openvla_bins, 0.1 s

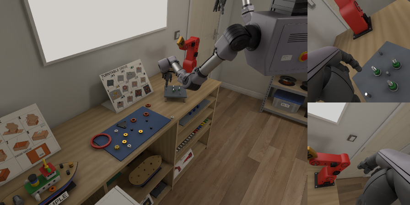R 461 -648 1451, 0 84 54, -18 -54 82, 96, tips 15 -12 123, 26 105 124, 5 106 125, -16 106 122, -40 102 103. L 114 -155 1627, -1 84 55, -30 52 -80, 51, tips 15 -1 124, 24 -90 126, 5 -44 74, -11 -40 66, -27 -38 59. Base. Camera 891, 0 -84 -54

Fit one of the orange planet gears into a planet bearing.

128 128 128 128 128 128 255 128 128 128 128 128 128 128 128 128 128 128 128 128 128 128 112 136 118 128 121 123 100 128 125 128 128 131 128 128 128 128 128 128 128 128 128 128 128 128 128
